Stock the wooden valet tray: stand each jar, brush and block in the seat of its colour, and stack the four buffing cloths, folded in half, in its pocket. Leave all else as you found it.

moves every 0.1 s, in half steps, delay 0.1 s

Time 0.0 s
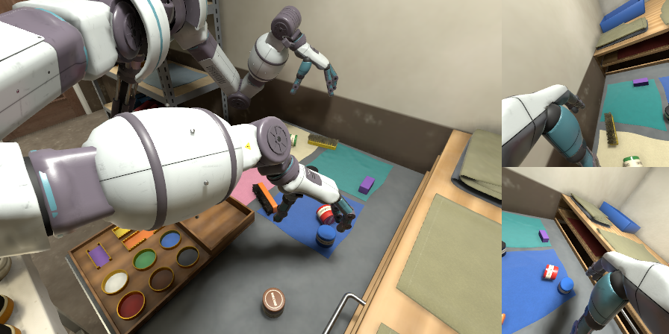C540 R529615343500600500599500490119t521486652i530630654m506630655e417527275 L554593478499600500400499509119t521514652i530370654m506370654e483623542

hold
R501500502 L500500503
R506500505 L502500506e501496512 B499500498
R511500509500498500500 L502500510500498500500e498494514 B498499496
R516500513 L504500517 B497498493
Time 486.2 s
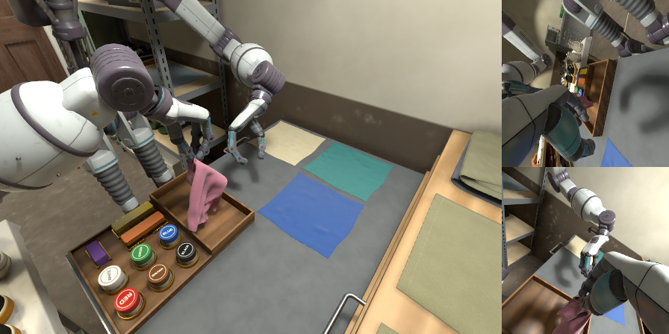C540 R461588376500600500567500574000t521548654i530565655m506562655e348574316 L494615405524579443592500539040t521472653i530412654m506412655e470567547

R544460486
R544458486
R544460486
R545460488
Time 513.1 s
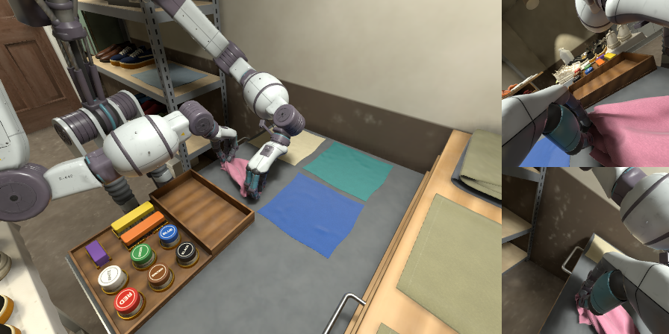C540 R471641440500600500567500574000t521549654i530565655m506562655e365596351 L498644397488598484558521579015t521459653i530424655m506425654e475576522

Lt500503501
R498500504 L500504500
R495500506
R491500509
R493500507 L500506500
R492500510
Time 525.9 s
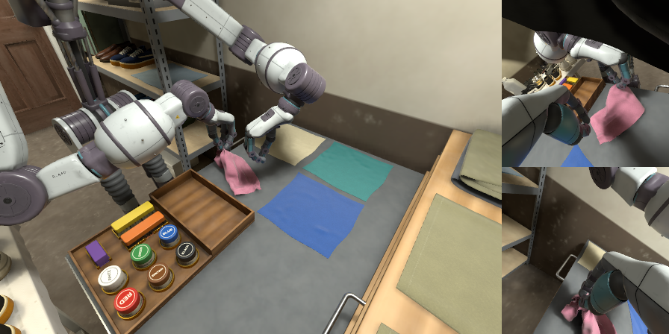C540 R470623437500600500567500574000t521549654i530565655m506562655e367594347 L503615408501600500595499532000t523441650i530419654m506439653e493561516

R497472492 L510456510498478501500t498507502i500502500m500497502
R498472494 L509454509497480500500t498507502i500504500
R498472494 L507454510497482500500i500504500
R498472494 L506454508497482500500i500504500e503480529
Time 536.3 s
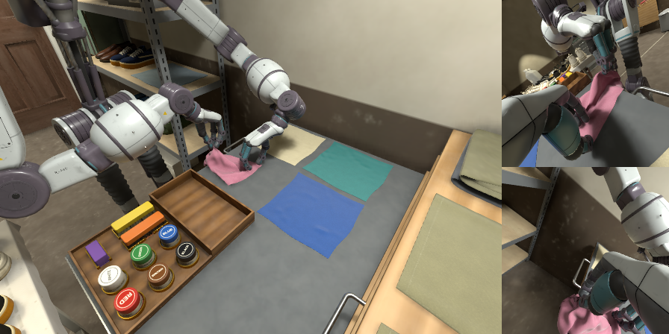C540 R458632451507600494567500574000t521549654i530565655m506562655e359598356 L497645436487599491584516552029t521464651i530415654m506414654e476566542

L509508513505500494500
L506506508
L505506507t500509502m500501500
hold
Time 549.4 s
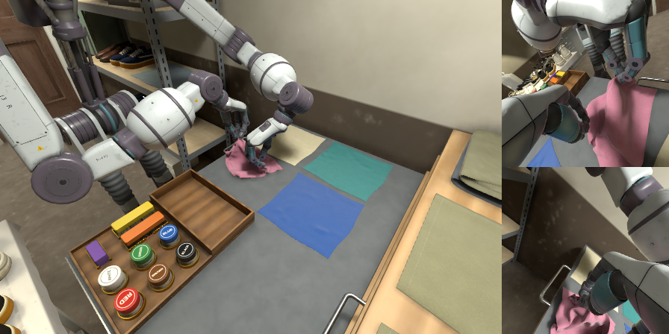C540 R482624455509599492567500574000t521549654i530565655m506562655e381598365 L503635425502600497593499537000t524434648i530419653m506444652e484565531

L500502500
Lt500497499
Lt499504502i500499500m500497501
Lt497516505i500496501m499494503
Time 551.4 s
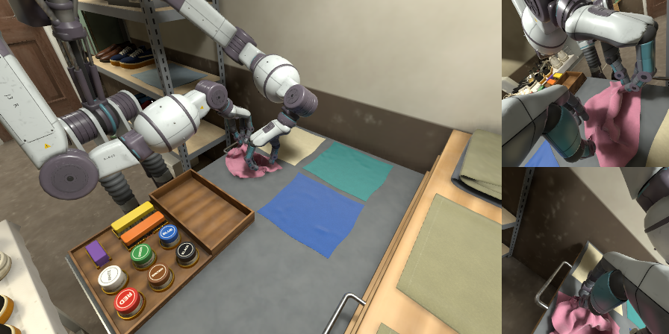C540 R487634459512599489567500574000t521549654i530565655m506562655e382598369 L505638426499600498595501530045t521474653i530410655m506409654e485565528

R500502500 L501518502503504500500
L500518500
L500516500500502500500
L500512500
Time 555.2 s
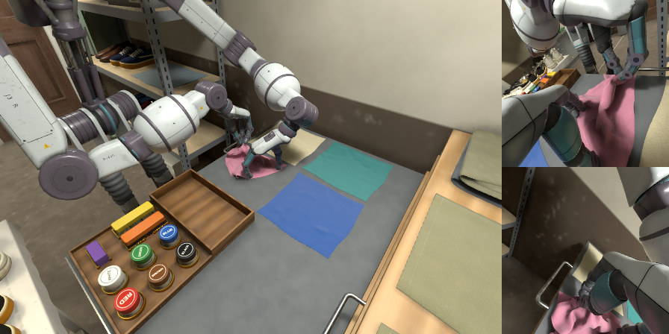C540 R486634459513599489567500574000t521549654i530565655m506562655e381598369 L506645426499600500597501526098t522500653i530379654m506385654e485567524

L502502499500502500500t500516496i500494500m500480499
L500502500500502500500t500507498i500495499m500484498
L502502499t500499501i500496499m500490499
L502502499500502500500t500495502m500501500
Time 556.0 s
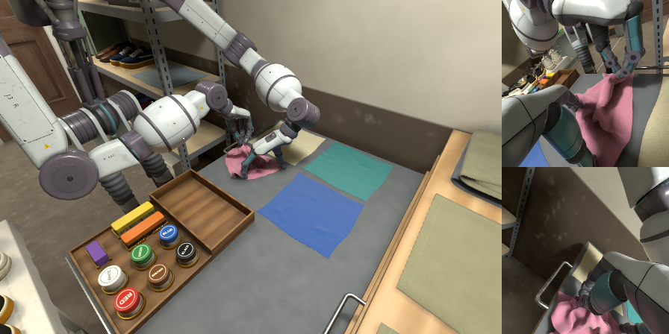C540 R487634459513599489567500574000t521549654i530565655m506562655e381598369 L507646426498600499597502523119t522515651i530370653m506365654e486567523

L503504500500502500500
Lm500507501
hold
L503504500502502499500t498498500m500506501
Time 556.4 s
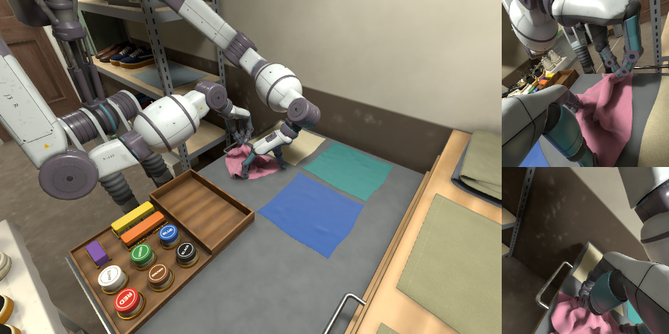C540 R486634459513599489567500574000t521549654i530565655m506562655e381598369 L507646426498600499598502522119t523514652i530370653m506368654e486567522

hold
L503504500m501506501
L504504502500502500500
L506504501t499500500
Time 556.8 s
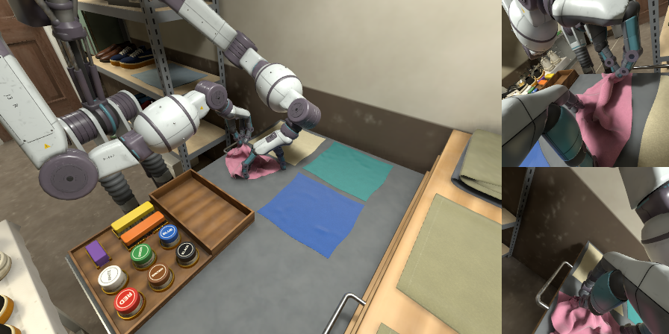C540 R487634459513599489567500574000t521549654i530565655m506562655e381598369 L507646426498600499598502521119t521513652i530370653m505369654e486567522

Lm501506501
L503504500502502499500
Lt500501500
L506504501500502497500m500505502
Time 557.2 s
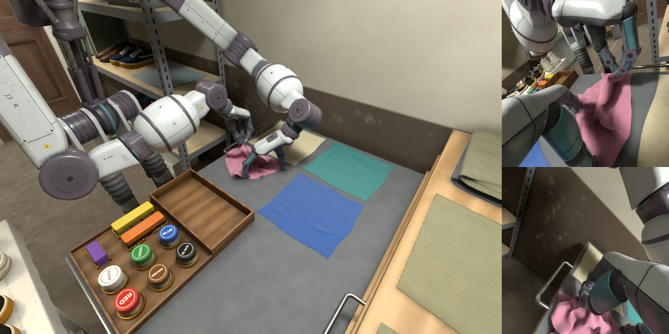C540 R487634459513599489567500574000t521549654i530565655m506562655e381598369 L507646426497600499598503520119t521513652i530370653m506370654e486567521

Lt500501499
L504504502t500500499
Lt501500500
hold
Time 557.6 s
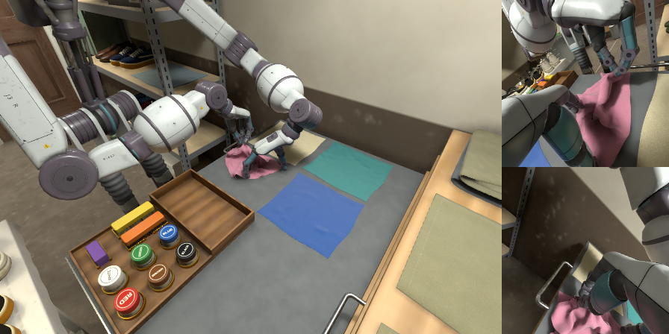C540 R487634459513599489567500574000t521549654i530565655m506562655e381598369 L508646426497600499598503519119t521513651i530370653m506369655e486567521

Lm500505501
hold
hold
Lm500505500
Lt500501500
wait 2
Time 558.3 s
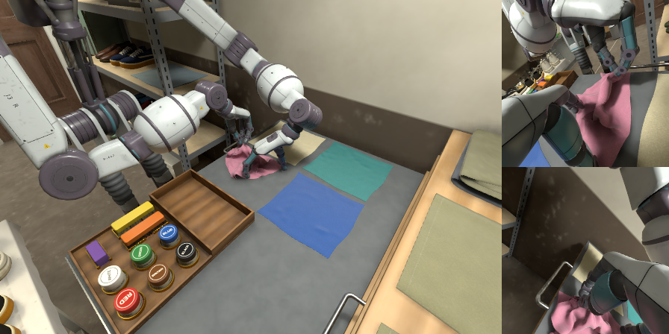C540 R487634459513599489567500574000t521549654i530565655m506562655e381598369 L508646426497600499598503519119t522514652i530370653m506370654e486567521

L503500500502500499500
L503498500
L503492500502500496500
L501484502
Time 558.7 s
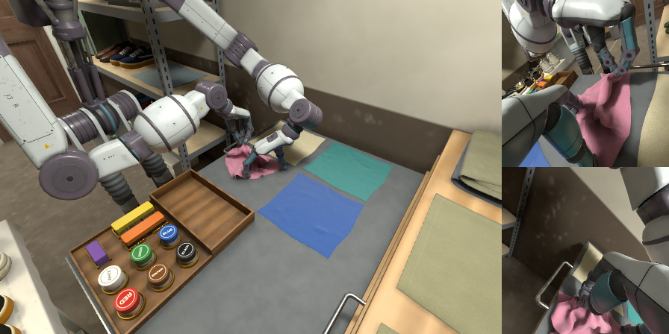C540 R487634459513599489567500574000t521549654i530565655m506562655e381598369 L508646426497600499598503518119t522514652i530370653m506373655e487567521

L498476501500498497500m500499500
L497474500500496497500m500496500
L496474498500494497500
L495474496502492499500
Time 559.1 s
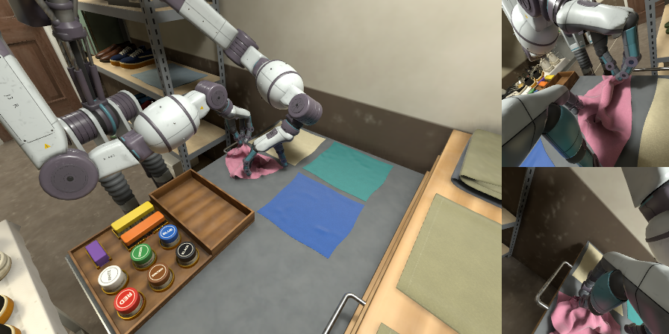C540 R487634459513599489567500574000t521549654i530565655m506562655e381598369 L508642426500600500598500520119t522514652i530370653m506373655e487566523

L493476497502490499500
L493480497502490499500
L496488498
L498492497500496500500
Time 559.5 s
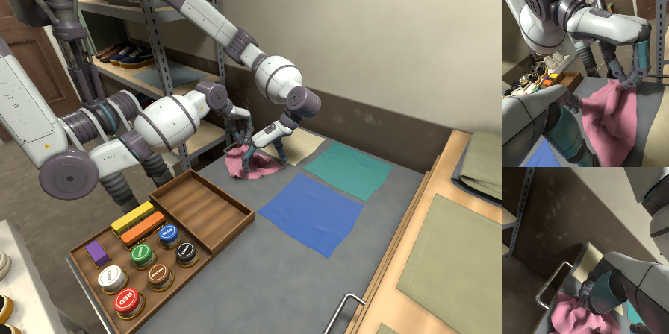C540 R487634459513599489567500574000t521549654i530565655m506562655e381598369 L507637425502600501597498526119t522514652i530370653m506371655e487564525

hold
hold
hold
L498500501t500498501i500502501m500501500
R498502501 L497500502t500495501i500505501m500504499
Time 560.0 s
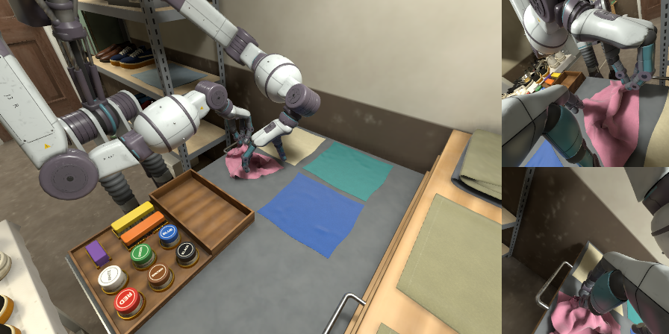C540 R487634459513599489567500574000t521549654i530565655m506562655e381598369 L507636425502600501596498527119t522514652i530370653m506371655e487564525

R496502505 L494502502t500492502i500508501m500508500
R494504509 L491502501498502501500t500490501i500509500m500510500
R492502510 L490502502t500489501i500510500m500511500
R492504510 L490500502500502503500t500491500i500510500m500511500
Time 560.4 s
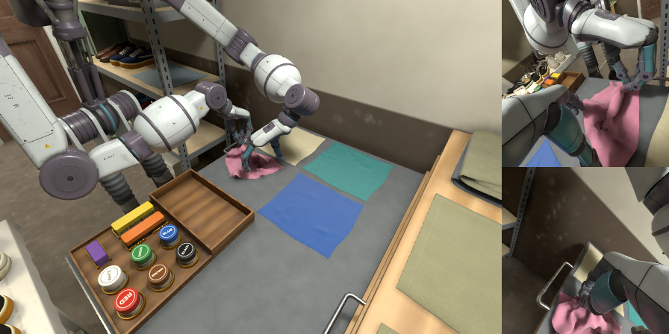C540 R486635460513599489567500574000t521549654i530565655m506562655e381599369 L505636425501600501596499527108t522507653i530379655m506378655e487564526

R491504511 L487502502501502502500i500510500m500511500
R491504511 L487502502501504502500i500510500m500505500
R491504511 L487502502t500500498i500504500m500505500
R491504511 L490500502498502501500t500496499i500503500m500504500
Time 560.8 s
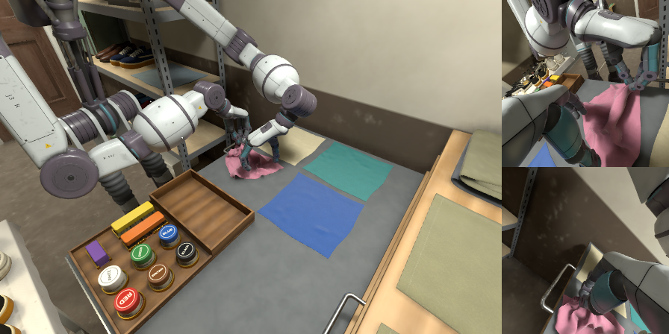C540 R484635462513599489567500574000t521549654i530565655m506562655e380599371 L503636426500600501597500525085t522497654i530392655m506391655e486565526

R491504511 L487502502498502501500t500492500
R492504513 L488502504t500496500
R494504512 L490500502501504502500t500495500
R494504509 L491500501i500503500m500502500
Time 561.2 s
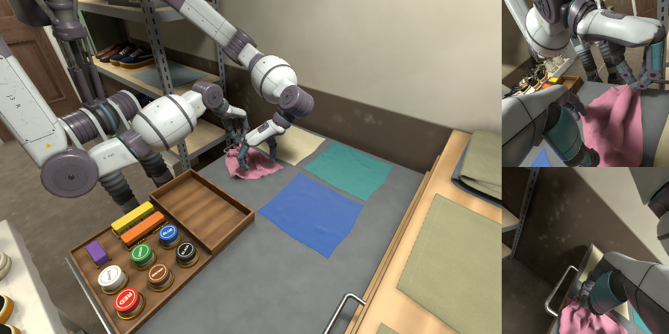C540 R483636464513599489567500574000t521549654i530565655m506562655e379600372 L500636426500600500597500524076t522491653i530395655m506395655e485565527

R495502506 L493500500t499500500i500501500m500501500
L496502501t500499500i500501500
Li500499500
Lt500499500
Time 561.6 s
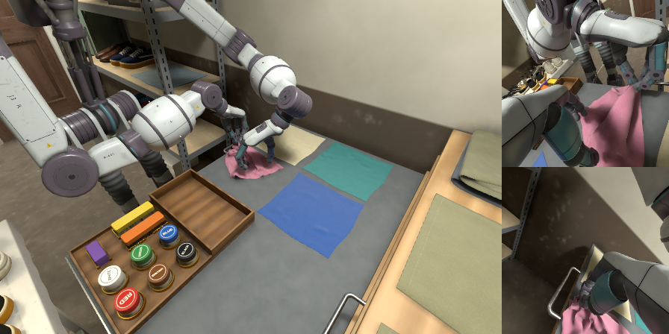C540 R482637466513599489567500574000t521549654i530565655m506562655e378600373 L499636426499600501597501522073t521490653i530397655m506396655e485565527

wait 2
L498502501
L498506501
L497510500
L497514500500498500500
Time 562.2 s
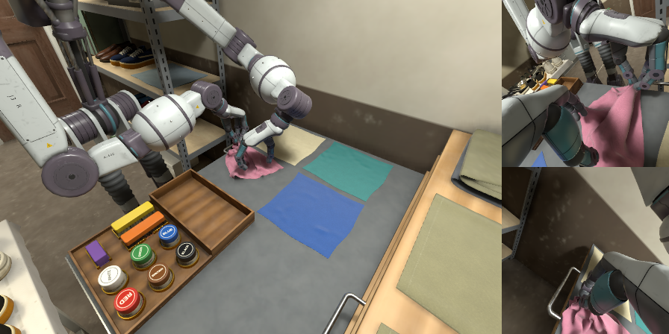C540 R482637466513599489567500574000t521549654i530565655m506562655e378600373 L499637426499600501597501522073t522489653i530396655m506396655e485565528

L497518500500496500500
L496520501
L494520499499498498500
L496518498499498498500
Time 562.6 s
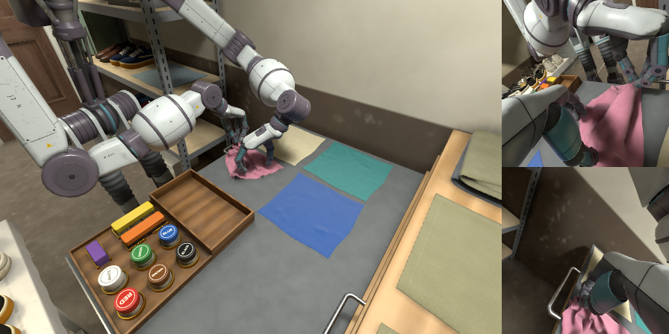C540 R482637466513599489567500574000t521549654i530565655m506562655e378600373 L498640426499600501597501524073t522489653i530396655m506396655e484567527

L499512498
L500506500500498500500
hold
hold
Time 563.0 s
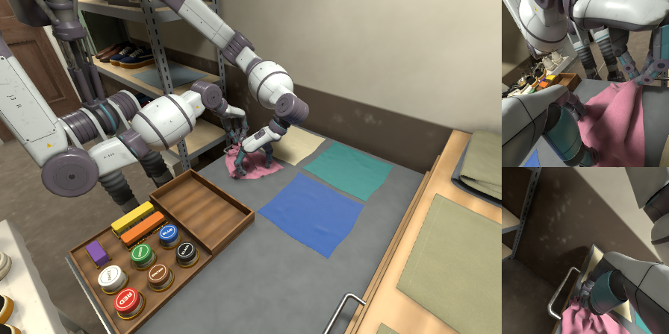C540 R482637466513599489567500574000t521549654i530565655m506562655e378600373 L498643426500600500597500525073t522489653i530396655m506396655e483567527

hold
L500504500
L500512500
L500518500
L500518500
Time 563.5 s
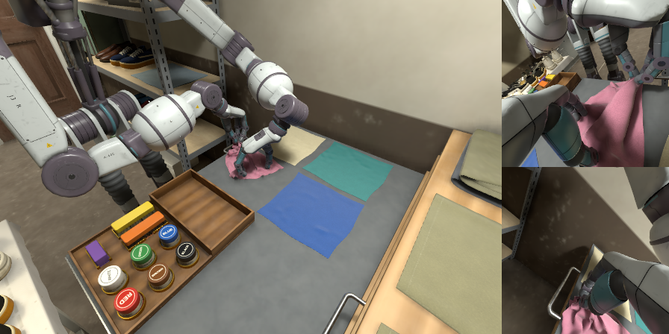C540 R482637466513599489567500574000t521549654i530565655m506562655e378600373 L498644426499600500597500526073t522489653i530396655m506396655e483568527

L500514500
L498512501m500499500
R500502500 L498510501500500500500
L500506500i500499500
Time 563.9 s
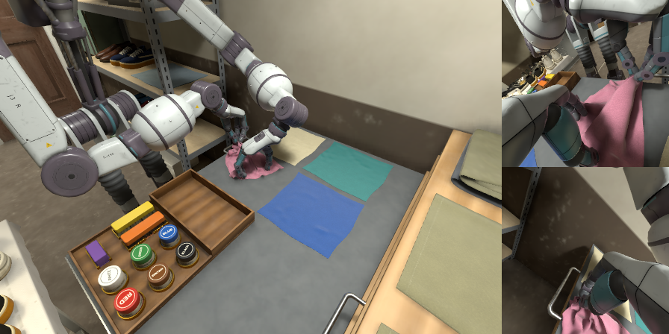C540 R481637466513599489567500574000t521549654i530565655m506562655e378600373 L498645426499600500597501526073t522490653i530396655m506396654e482568527

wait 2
Lt499499500m499499501
Li500499500
Lm499498501
Lt499498500i500501500m500501501
Lt500495500i500506500m500505500
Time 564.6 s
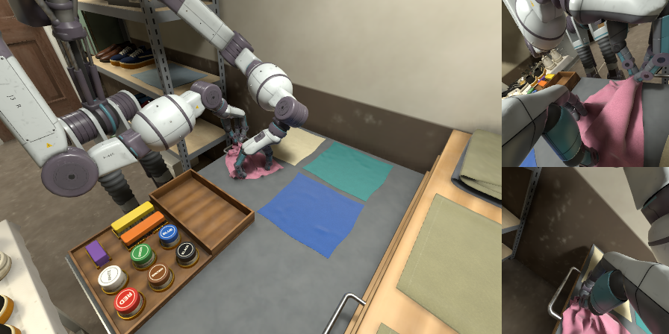C540 R481637466513599489567500574000t521549654i530565655m506562655e378600373 L498645426499600500597501525073t522489653i530395655m506396654e482568527

L500504500t500491500i500509500m500508500
Lt500488500i500511500m500512500
Lt500488500i500511500m500499500
Lt500501500i500512500
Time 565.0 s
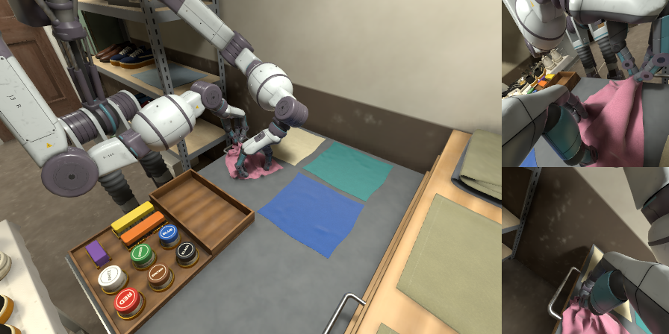C540 R481637466513599489567500574000t521549654i530565655m506562655e378600373 L498645426499600500597501526060t522484653i530405655m506404654e482568527

Li500512500
Lt500501500i500510500m500501500
Lt500489499i500505498m500506500
Lt501477497i500511496m500509499
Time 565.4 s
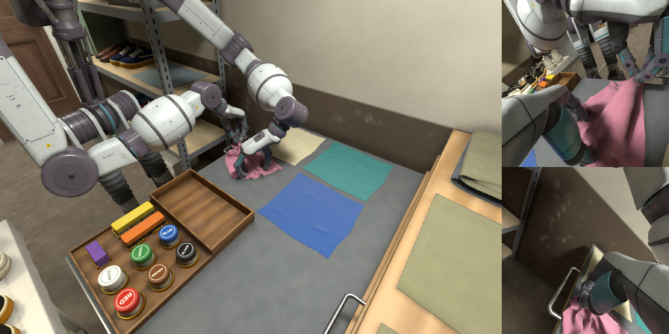C540 R481637466513599489567500574000t521549654i530565655m506562655e378600373 L497645426499600500597501526059t521484654i530411656m506399654e482568527

Lt502471495i500516495m500511498
Lt502474495i500513497m500510498
Lt502482496i500510498m500509499
Lt501490498i500508499m500508500
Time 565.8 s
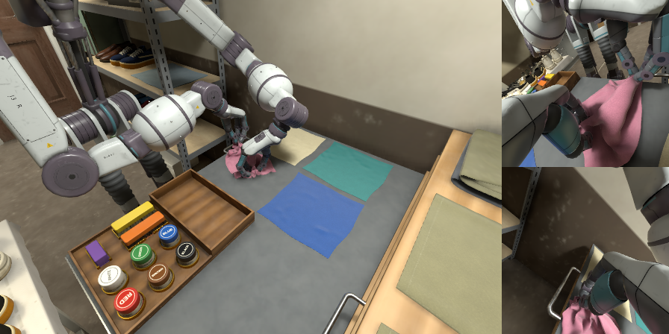C540 R482637466513599489567500574000t521549654i530565655m506562655e378600373 L498646426499600500597501526015t523455649i530428651m506411653e482568527

L500502500t500493498i500507499m500508499
Lt500494499i500507499m500507500
Lt500492498i499509498m500506499
Lm500504500
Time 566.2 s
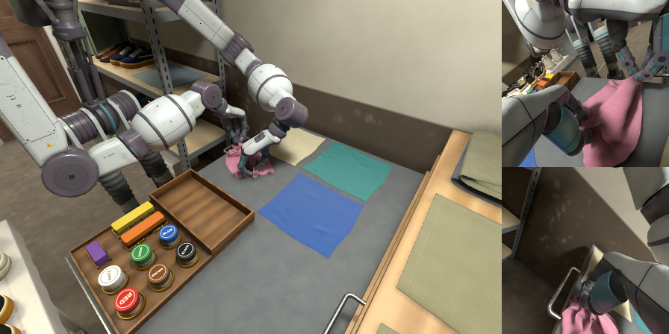C540 R482637466513599489567500574000t521549654i530565655m506562655e378600373 L498646426499600500597501526005t524451649i530432651m506421652e482568527

Lt500495499i500507499m500503500
Lt499499501i500505500m500501501
Lt499502501i500503500m500499501
L501506502t499502501i500502500m500500501
Lt499502501i500501500m500500501
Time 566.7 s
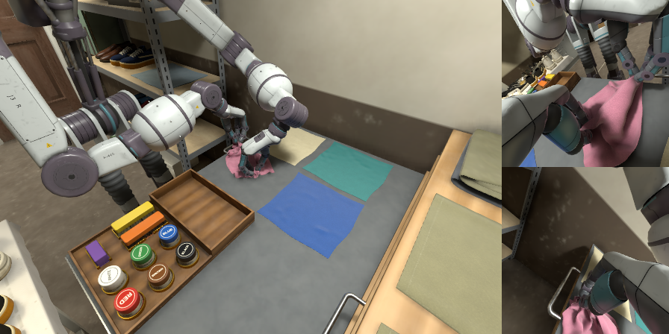C540 R481637466513599489567500574000t521549654i530565655m506562655e378600373 L497645426499600500597501526006t522454651i529434653m506423653e482568527

Lt499503501i500500501m500500501
Lt499503501i500499501
hold
Lt500502501
hold
Lt500499500i500500501
Lt501493498i500504499m500503499
L501504502t501485495i500509496m500505498
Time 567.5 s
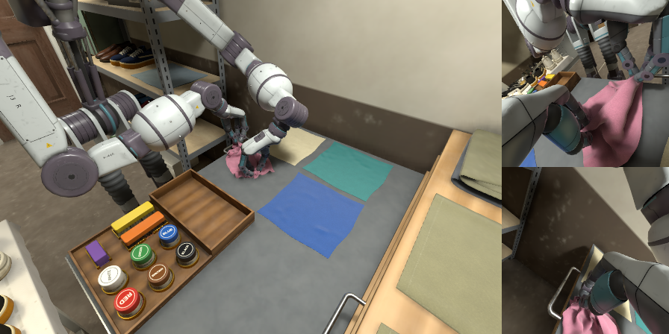C540 R481637466513599489567500574000t521549654i530565655m506562655e378600373 L497645426499600500597501526009t522457652i529434654m506423654e482568527

Lt502482494i500511495m500507498
hold
hold
Li499512496
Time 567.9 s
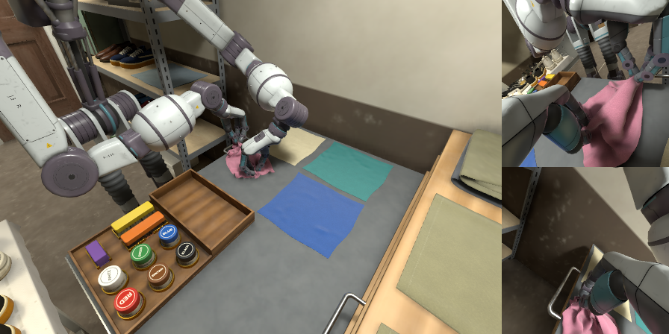C540 R481637466513599489567500574000t521549654i530565655m506562655e378600373 L497645426499600500597501526001t522453651i530434653m506429652e482568527

Lt502485495i499513496
Lm500501500
Lt503484495i499513495m500502500
Lt503484495i499514495
Lt503483495m500502500
L500506500t503483494i500515494m500502499
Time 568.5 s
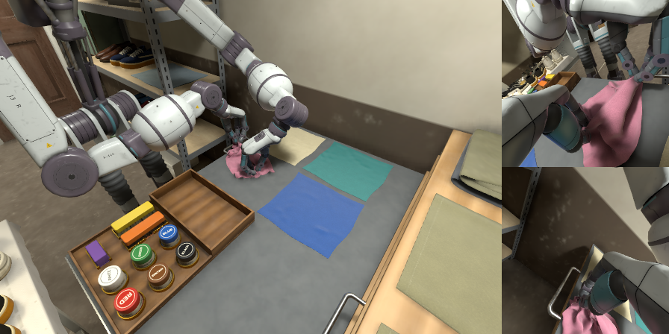C540 R481637466513599489567500574000t521549654i530565655m506562655e378600373 L498645426499600500597501526000t520453652i529435655m506432652e482568527

R500498500 L500504500t503482494m500502499
R499494498 L500500500500498500500i499515494
R497486492 L501490502499496498500
R496478488501502502500 L500480500496494498500i498515494m500501500
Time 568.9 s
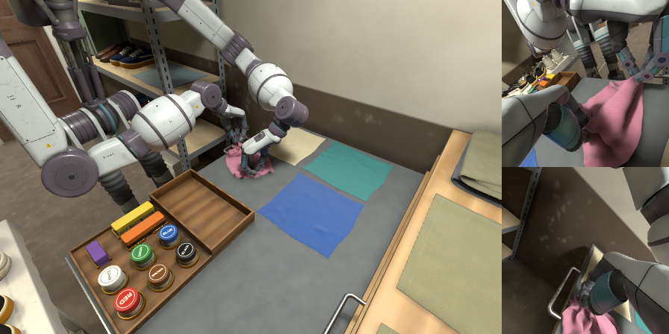C540 R481636466513599489567500574000t521549654i530565655m506562655e378600373 L498645426499600500596501527000t519451652i530435655m506433651e482568527

R493470483502502503500 L499468496496492498500t505483494i499516494m500502500
R490468478503500505500 L500462493496490498500
R491466472503500505500 L503456490496488498500
R493468469505500507500 L504458488494484499500t505482494i500516494
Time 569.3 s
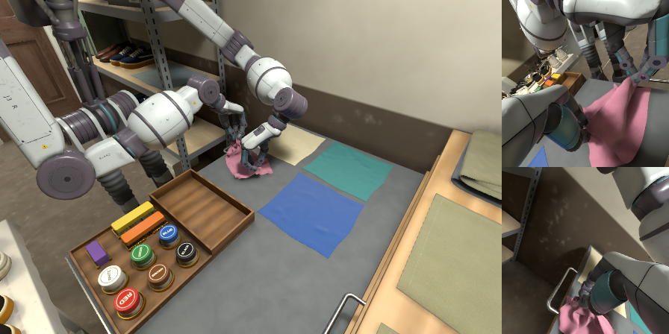C540 R480630462511599490567500574000t521549654i530565655m506562655e378600370 L498638425501600497595500532000t518452652i529436655m506434652e482567530

R493468469505500507500 L505460482494482499500
R493468466505500507500 L505462479494482499500m501502500
R492470464505500507500 L506462477496482498500t505481493i498516493
R492470464506500505500 L506464477496482498500
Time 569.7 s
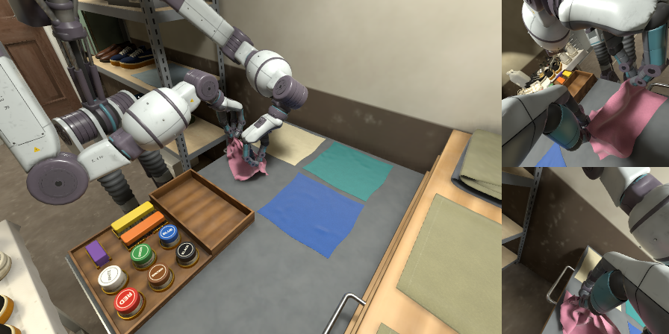C540 R478624456507600494567500574000t521549654i530565655m506562655e378598365 L499630421503600494590500543000t519451652i532437655m506434652e482565533

R492470464506500505500 L504464475494480499500
R490472465505500507500 L506464477494480499500
R490472465505500507500 L504464475496482498500m500503499
R489474464505500507500 L504464475496482498500
